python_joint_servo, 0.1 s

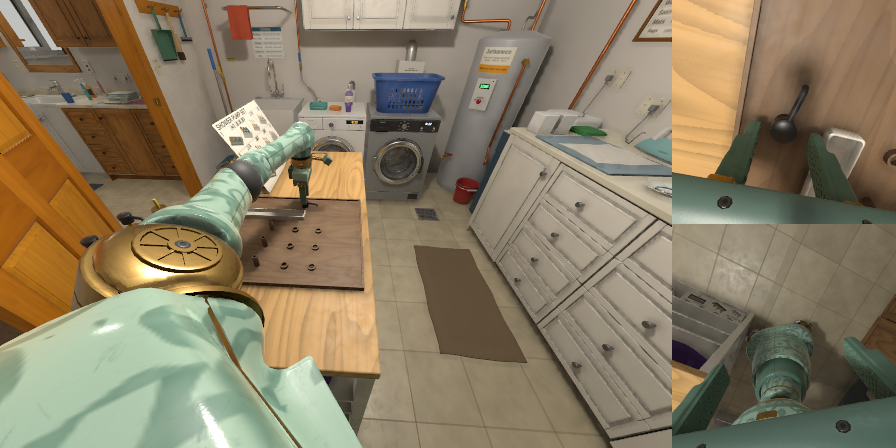R joints 129 32 -99 106 152 -110 108, 432 -115 260, 0 0 -100, 0 -100 0, 110. L joints 65 67 -40 42 105 -113 -31, 434 697 51, -1 1 -100, -60 -80 0, 45. Torso joints 297. Base. Head 55 39. Camera 131 70 483, 45 63 -63, 82 -57 0
right.servo_j([2.253, 0.555, -1.720, 1.853, 2.656, -1.925, 1.888])
right.gripper.move(0.110)
left.servo_j([1.140, 1.171, -0.706, 0.730, 1.826, -1.975, -0.547])
left.gripper.move(0.045)
torso.move(0.297)
base.move(0.000, 0.000, 0.000)
head.move(0.959, 0.683)

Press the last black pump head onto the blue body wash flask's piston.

left.servo_j([1.108, 1.149, -0.705, 0.699, 1.797, -1.910, -0.591])
